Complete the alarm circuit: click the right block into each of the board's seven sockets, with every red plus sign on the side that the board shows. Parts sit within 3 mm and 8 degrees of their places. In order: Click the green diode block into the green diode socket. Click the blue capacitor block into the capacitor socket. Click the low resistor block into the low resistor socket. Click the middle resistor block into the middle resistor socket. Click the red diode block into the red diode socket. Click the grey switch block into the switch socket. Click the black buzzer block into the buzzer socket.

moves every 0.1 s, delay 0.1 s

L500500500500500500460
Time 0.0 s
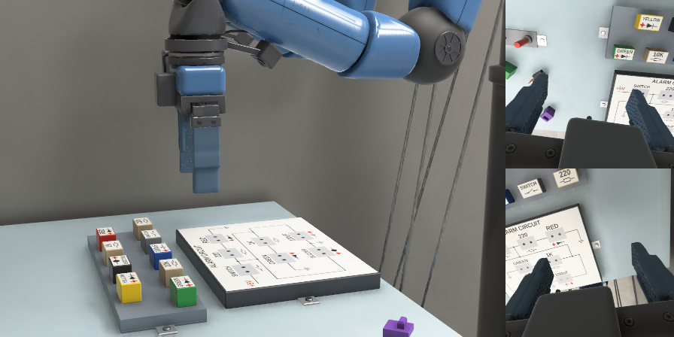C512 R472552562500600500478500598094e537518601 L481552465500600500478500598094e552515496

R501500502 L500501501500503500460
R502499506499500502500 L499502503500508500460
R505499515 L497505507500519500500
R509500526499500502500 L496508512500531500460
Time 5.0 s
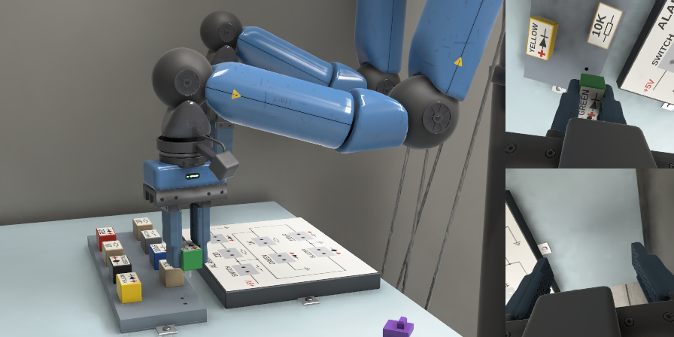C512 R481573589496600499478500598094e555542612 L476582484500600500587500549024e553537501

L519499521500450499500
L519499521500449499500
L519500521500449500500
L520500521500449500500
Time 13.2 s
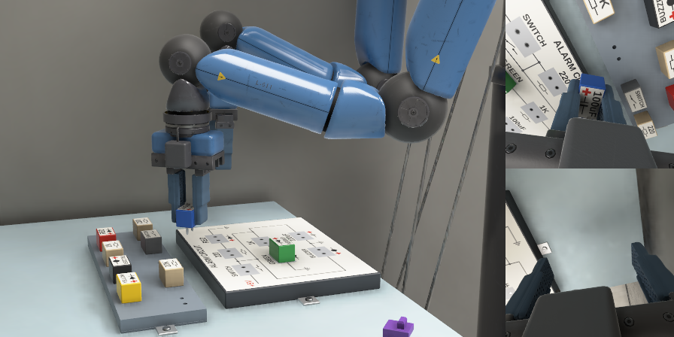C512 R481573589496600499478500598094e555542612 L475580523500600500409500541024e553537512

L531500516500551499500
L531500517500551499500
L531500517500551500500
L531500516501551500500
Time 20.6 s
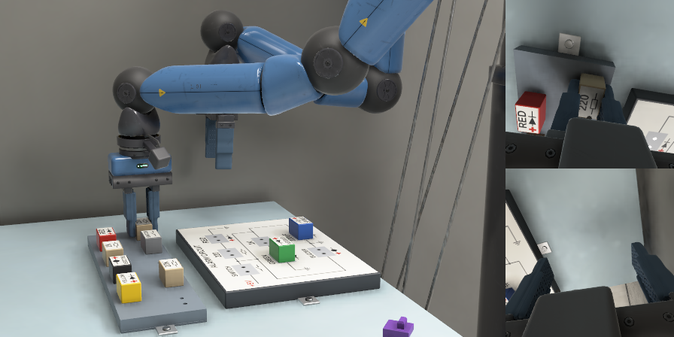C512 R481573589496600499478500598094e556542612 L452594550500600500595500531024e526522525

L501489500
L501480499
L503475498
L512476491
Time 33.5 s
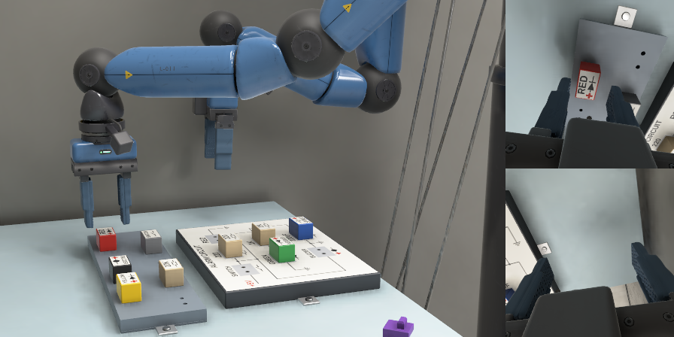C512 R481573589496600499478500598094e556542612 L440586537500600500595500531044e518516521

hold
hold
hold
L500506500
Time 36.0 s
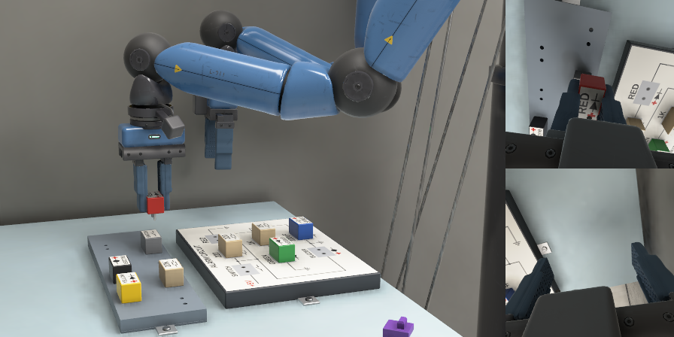C512 R481573589496600499478500598094e556542612 L461580540499600500595501531024e536529519

L553511506
L537515504
L520514502
L508511501
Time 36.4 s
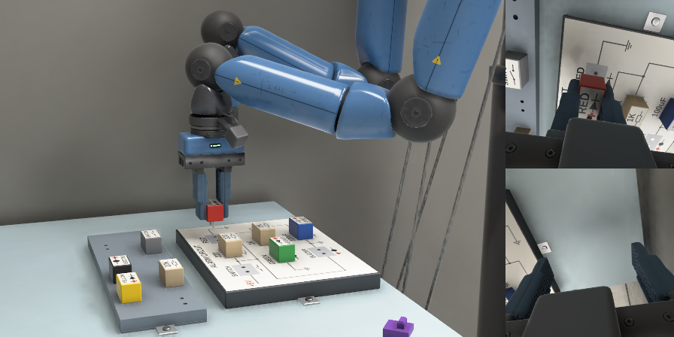C512 R481573589496600499478500598094e556542612 L482585542500600500595500531024e555538516

L502506501
hold
L500500500
hold
L500500500
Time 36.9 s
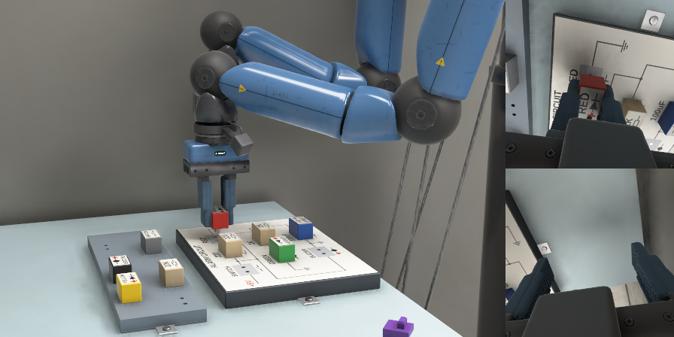C512 R481573589496600499478500598094e556542612 L483588542500600500595500531024e557538516

L500503500
L499505500
L499507499
L500508500
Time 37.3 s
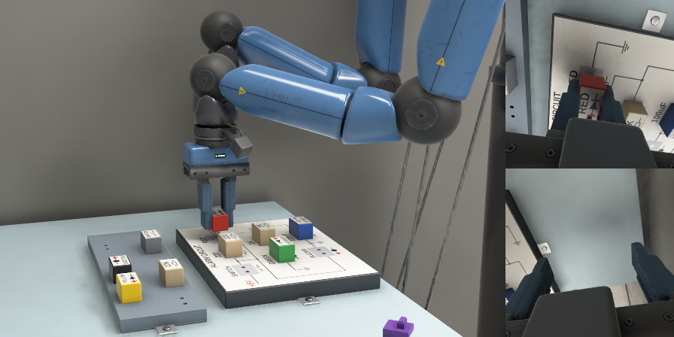C512 R481573589496600499478500598094e556542612 L483589542500600500595500531024e557538516

L501510500
L500513500
L500516500
L500517500
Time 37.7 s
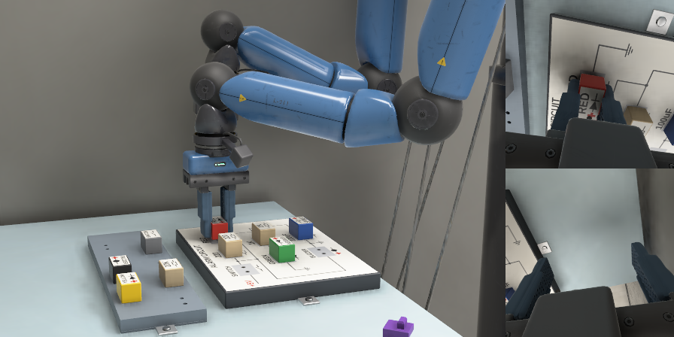C512 R482573589495600499478500598094e556541612 L482592542500600500595500531024e557538515

L500515500
hold
L500511500
L500506500
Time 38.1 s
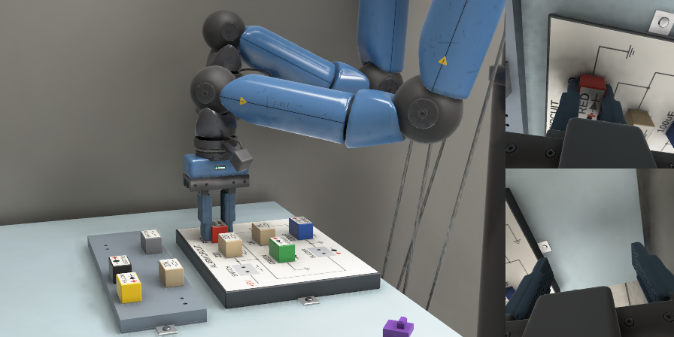C512 R482573589495600499478500598094e556541612 L482593542500600500595500531024e557538516

L500502500
L500499500
L500498500
hold
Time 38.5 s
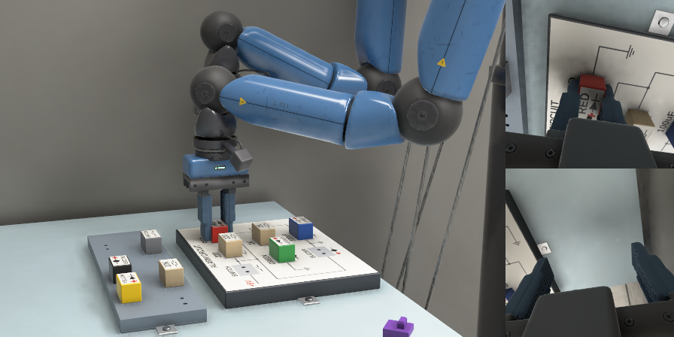C512 R481573589496600499478500598094e556542612 L482593542500600500595500531024e558539515

hold
L500498500500500500510
L500498500500500500508
hold
hold
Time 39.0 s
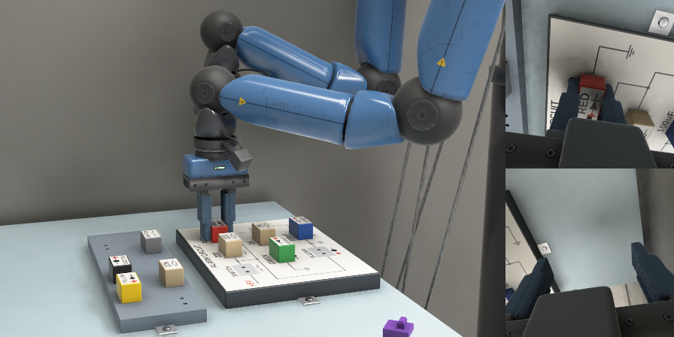C512 R481573589496600499478500598094e556542612 L482593542500600500595500531033e558539515

hold
hold
L500498500500500500512
L500493500
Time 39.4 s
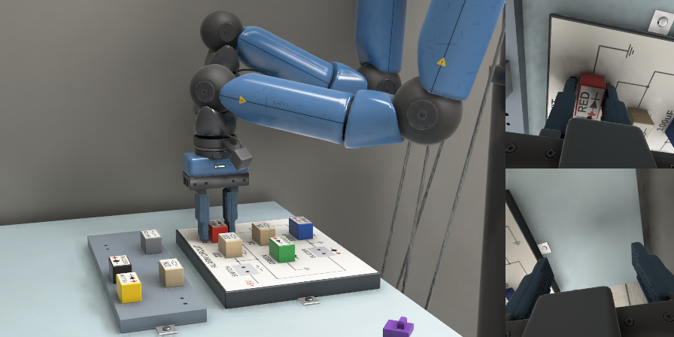C512 R481573589496600499478500598094e556542612 L482593542500600500595500531032e558538515

L499487500
L497483499
L488484496
L473489491
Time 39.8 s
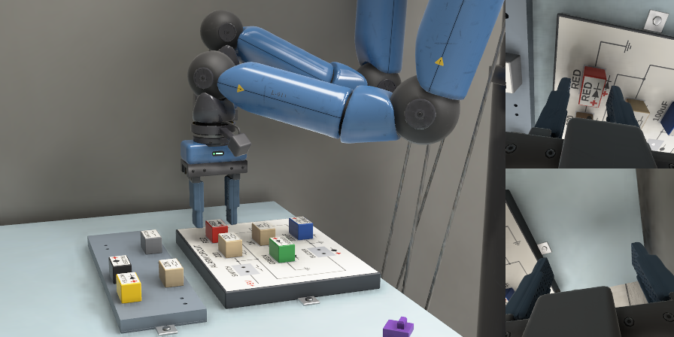C512 R481573589496600499478500598094e556542612 L481587542500600500595500531044e557538516

L460495486
L452500483
L457503485
L470503490
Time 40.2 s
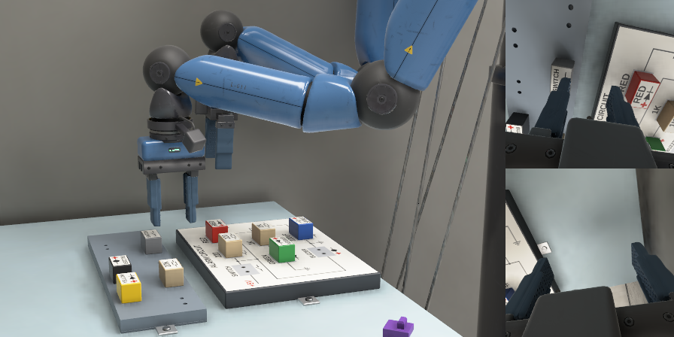C512 R481573589496600499478500598094e556542612 L463585535500600500595500531044e543533517

L484502494
hold
L500500500
hold
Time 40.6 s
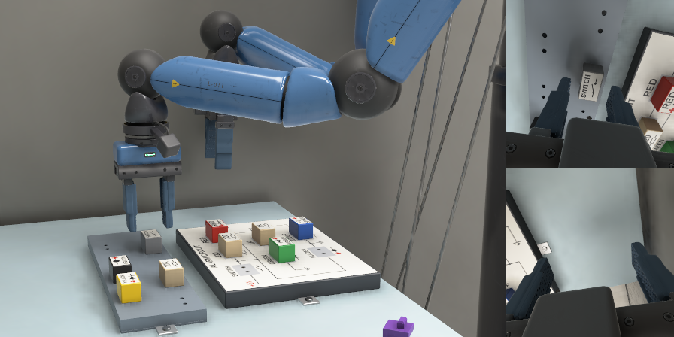C512 R481573589496600499478500598094e556542612 L457586533500600500595500531044e535529517

hold
L500506500
L501512500
L501515500
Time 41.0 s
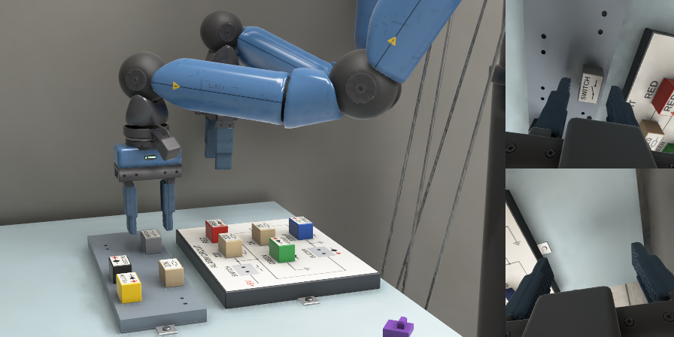C512 R481573589496600499478500598094e556542612 L457588533500600500595500531044e536529517

L500515501500500500486
L500512501
L500508500
L500504500
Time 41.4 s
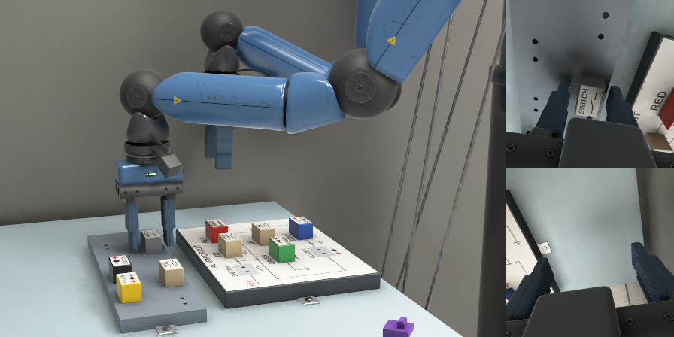C512 R481573589496600499478500598094e556542612 L457594533500600500595500531036e535529517

hold
hold
L500499500500500500469
hold
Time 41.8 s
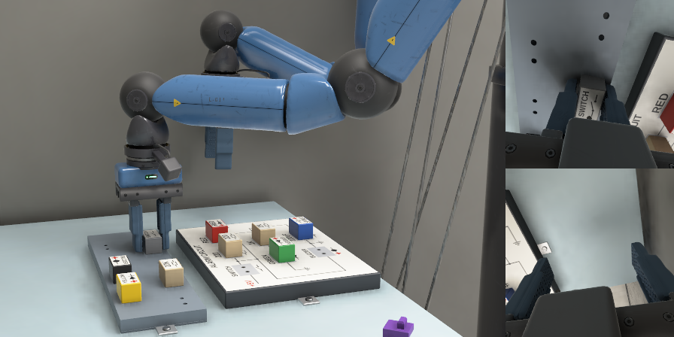C512 R481573589496600499478500598094e556542612 L457594533500600500595500531025e535529517

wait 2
L501499500
L501494500
L500488500
L501481499
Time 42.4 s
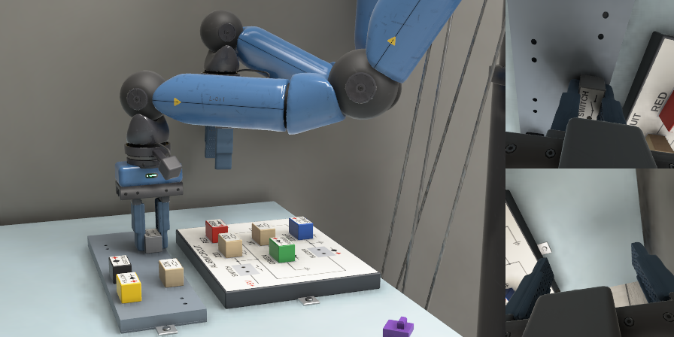C512 R481573589496600499478500598094e556542612 L458593533500600500595500531024e536529517

L503476498
L509476493
L518479487
L529487479
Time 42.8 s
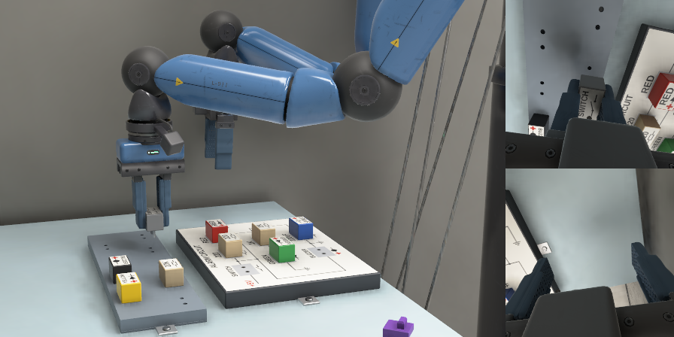C512 R481573589496600499478500598094e556542612 L459584532500600500595500531024e538531516

L537495472
L542499469
L543501468
L542504469
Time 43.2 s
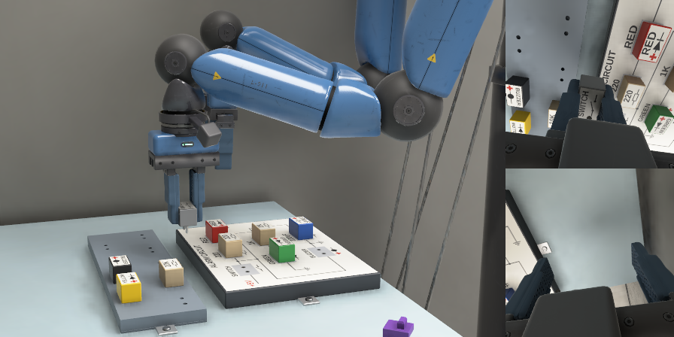C512 R481573589496600499478500598094e556542612 L474580521500600500595500531024e552537511

L539507471
L531511477
L522514484
L512513491
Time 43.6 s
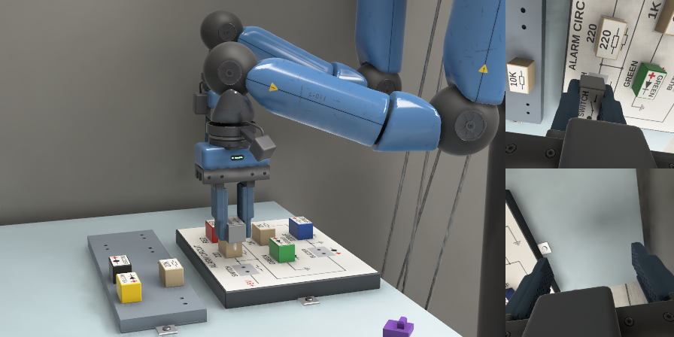C512 R481573589496600499478500598094e556542612 L491583509500600500595500531024e569541508

L504510497
hold
hold
L500500500
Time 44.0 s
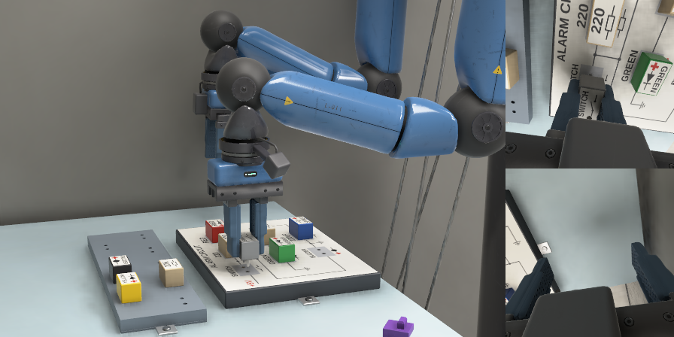C512 R481573589496600499478500598094e556542612 L494588506500600500595500531024e573541507

hold
hold
L500502500
L500505501
L500507501
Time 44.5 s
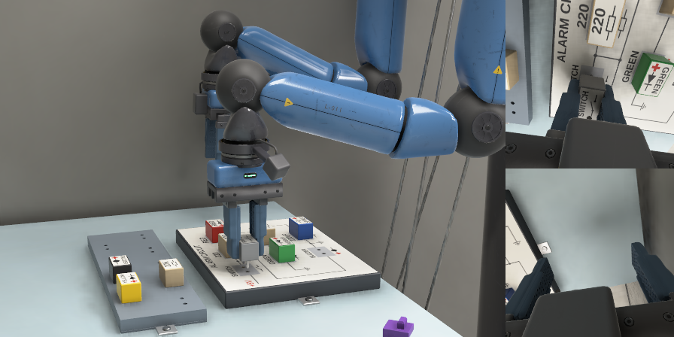C512 R481573589496600499478500598094e556542612 L494588506500600500595500531024e573541507

L500508500
L500510500500500501500
L500513500
L500515500
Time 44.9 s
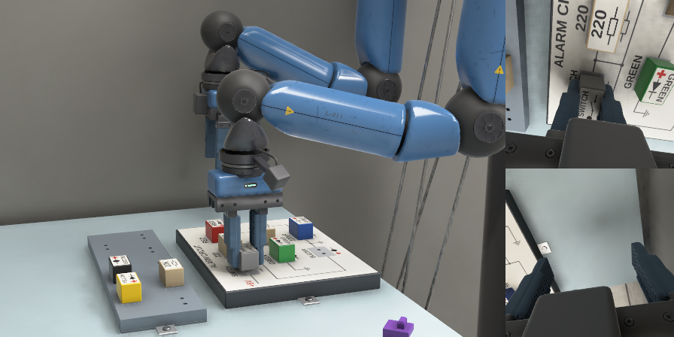C512 R481573589496600499478500598094e556542612 L494592507500600500595500531024e574541507

L500516500
L500514500
hold
L500510500
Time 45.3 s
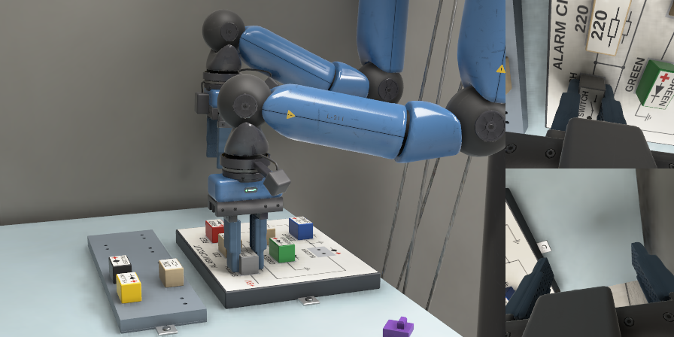C512 R482573589495600498478500598094e556541612 L494593507499600500595501531024e573541507

L500505500
L500502500
L500499500
L500498500
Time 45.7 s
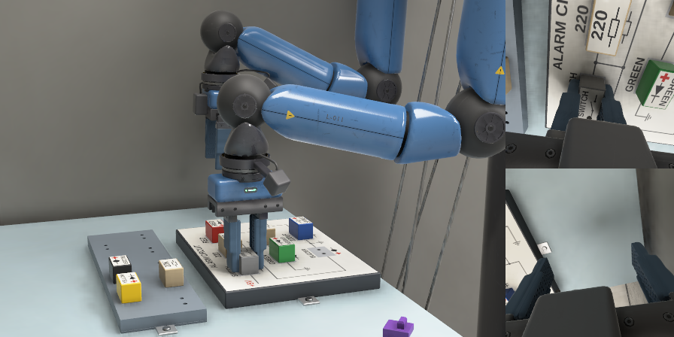C512 R481573589496600499478500598094e556542612 L494593507500600500595500531024e574542507

hold
hold
L500498500500500500510
L500498500500500500508
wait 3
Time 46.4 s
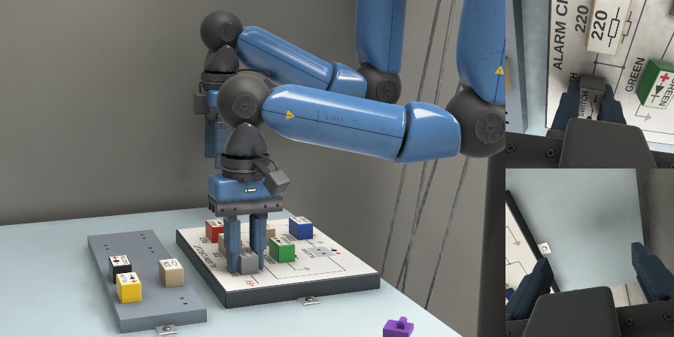C512 R481573589496600499478500598094e556542612 L494593507500600500595500531026e574541507

hold
L500497500500500500512
L500492500
L499487500
